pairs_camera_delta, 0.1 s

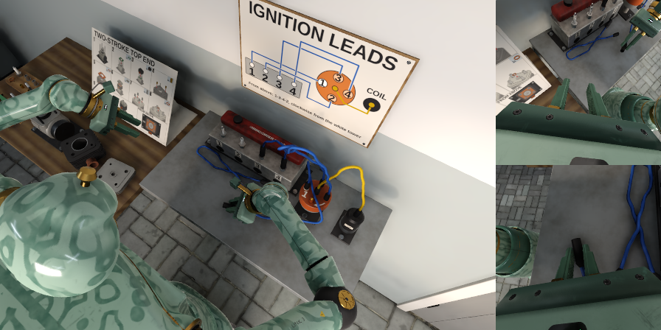R -52 131 981, -56 20 80, 31 -85 43, 18. L -340 -112 931, 64 35 68, 7 86 -50, 33. Base. Camera 948, -1 -51 -86

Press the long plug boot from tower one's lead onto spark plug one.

R: position x=+27 y=-10 z=-51 rotation rx=+9.3 ry=-2.3 rz=-9.3 grip=-18 | L: position x=+0 y=+0 z=-1 rotation rx=+0.0 ry=+0.1 rz=-0.1 | base forward=+0 left=+0 turn_left=+0.0
